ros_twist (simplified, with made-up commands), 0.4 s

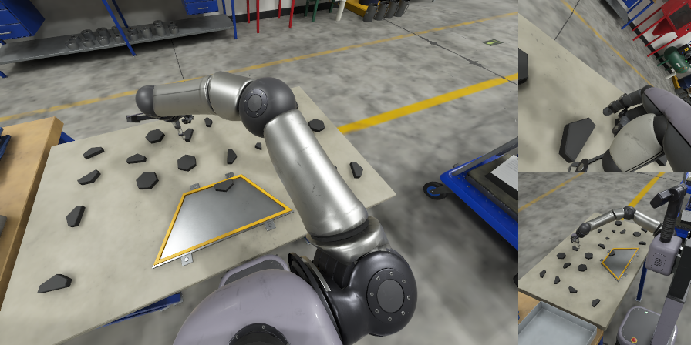R 629 54 42, 1 -1 -100, 93 -36 1, 45, tips 12 0 105, 12 78 106, 5 36 62, -8 34 56. Base. Head -21 58. Camera 117 -24 471, 50 -19 -85, -36 -93 0

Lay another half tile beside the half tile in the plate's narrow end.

twist: {linear: {x: 0.000, y: -0.001, z: -0.011}, angular: {x: 0.00, y: 0.01, z: 0.00}}
gripper: {position: 0.045}
thumb: {thumb_x: 0.000, thumb_y: 0.000, thumb_z: 0.000}
index: {index_x: 0.000, index_y: 0.000, index_z: 0.000}
middle: {middle_x: 0.000, middle_y: 0.000, middle_z: 0.000}
ring: {ring_x: 0.000, ring_y: 0.000, ring_z: 0.000}
cmd_vel: {linear: {x: 0.000, y: 0.000}, angular: {z: 0.000}}
head: {pan: 0.00, tilt: 0.00}
